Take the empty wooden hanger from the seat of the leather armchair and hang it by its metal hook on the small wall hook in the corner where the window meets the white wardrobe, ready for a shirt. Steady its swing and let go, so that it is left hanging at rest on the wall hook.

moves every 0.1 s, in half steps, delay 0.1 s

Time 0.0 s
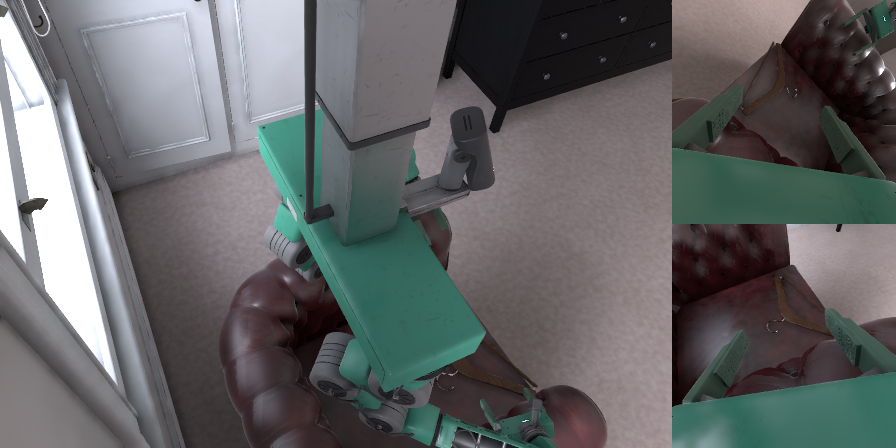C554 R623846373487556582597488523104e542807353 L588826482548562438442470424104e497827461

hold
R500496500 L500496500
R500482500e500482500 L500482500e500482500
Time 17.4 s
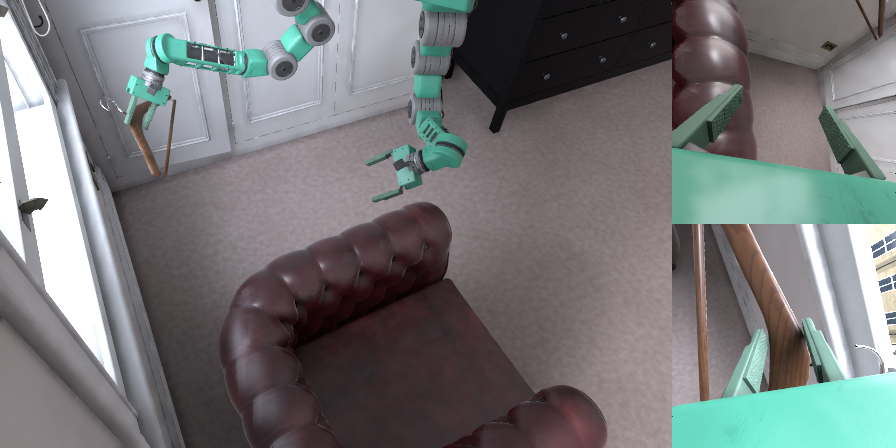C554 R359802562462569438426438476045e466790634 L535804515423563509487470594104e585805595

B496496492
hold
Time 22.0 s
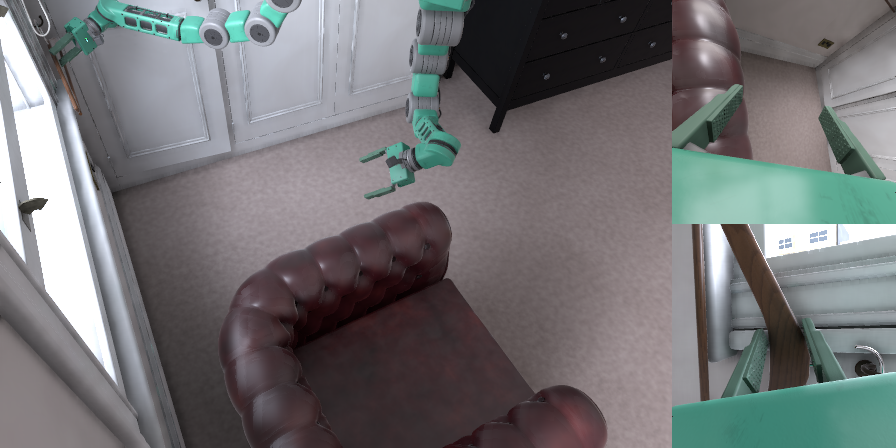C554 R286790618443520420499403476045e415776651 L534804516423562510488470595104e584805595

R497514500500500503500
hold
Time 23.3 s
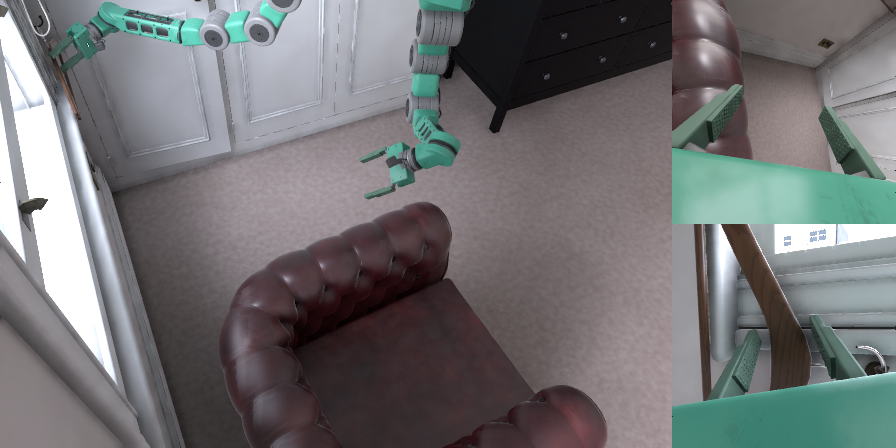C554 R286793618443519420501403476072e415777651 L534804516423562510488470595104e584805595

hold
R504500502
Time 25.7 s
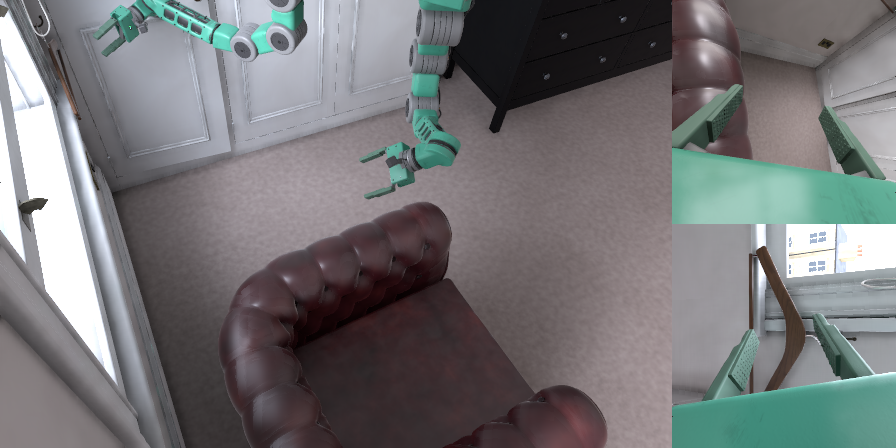C554 R316790639443519420501403476072e439790654 L534804516423562510488470595104e584805595

hold
hold
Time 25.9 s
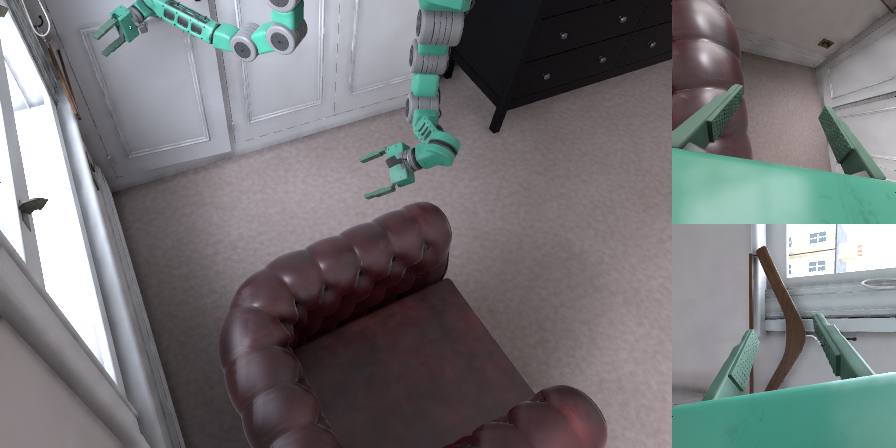C554 R316790639443519420501403476072e439790654 L534804516423562510488470595104e584805595

done
